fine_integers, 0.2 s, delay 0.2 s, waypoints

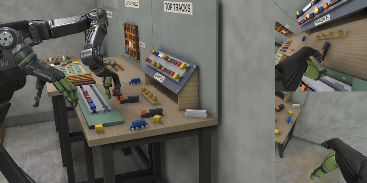R 501 -321 205, 0 1 -100, 96 29 0, 96, tips 15 -12 123, 21 106 124, 4 106 125, -13 107 122, -28 104 102. L 434 218 64, 1 2 -100, -22 -98 -2, 30, tips 15 -24 124, 24 -69 125, 7 -69 125, -10 -40 66, -22 -39 59. Base. Camera 1094 -1170 516, -35 89 -28, 94 35 -6
50118,-32050,20501,-18653,-25219,-74,9600,1496,-1204,12306,2111,10564,12424,396,10633,12533,-1253,10668,12163,-2814,10436,10223,43362,21815,6402,-31005,3420,-98,3041,1465,-2390,12442,2415,-6927,12536,653,-6936,12541,-976,-4037,6615,-2171,-3939,5943,0,0,0

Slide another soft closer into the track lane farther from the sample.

50142,-32016,20472,-18723,-25180,-39,9600,1492,-1200,12307,2112,10562,12425,393,10631,12533,-1256,10666,12164,-2816,10434,10224,46668,27298,6402,-31165,-1321,4,3093,1485,-2381,12442,2411,-6922,12537,649,-6919,12536,-976,-4038,6620,-2157,-3940,5954,6,4,-2
